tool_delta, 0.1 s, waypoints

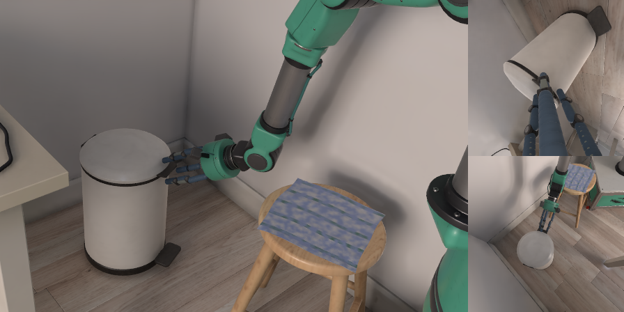R -61 907 1220, -74 56 38, 52 83 -21, 51. Camera 1264, 7 57 82, 99 -12 0

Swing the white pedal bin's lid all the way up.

R501482497500500500500
